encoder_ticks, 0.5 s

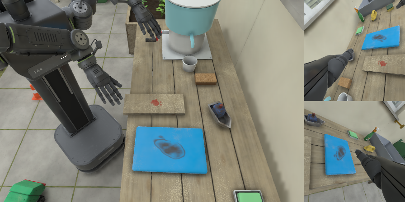R joints 134 2 -113 116 -94 67 -66, 404 77 234, 0 0 -100, 100 0 0, 25, tips 47 87 63, 22 120 82, 4 129 86, -15 122 82, -33 101 75. L joints 63 128 -42 143 106 -59 27, 298 366 295, -2 -3 -100, -100 -3 2, 23, tips 47 -87 62, 22 -118 85, 3 -129 85, -15 -122 82, -33 -101 75. Torso joints 689. Camera 869 -124 805, -43 41 -80, 70 71 -2
3569,2068,763,3368,979,2807,1295,25,47,87,63,22,120,82,4,129,86,-15,122,82,-33,101,75,2769,3509,1570,3670,3255,1378,2361,23,47,-87,62,22,-118,85,3,-129,85,-15,-122,82,-33,-101,75,689

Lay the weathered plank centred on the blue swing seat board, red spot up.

3569,2068,764,3368,979,2807,1295,25,48,87,63,22,121,82,3,129,86,-15,122,82,-34,103,72,2473,3279,1787,3631,3149,1383,2779,23,48,-87,63,23,-120,82,3,-129,85,-15,-122,82,-34,-103,72,689
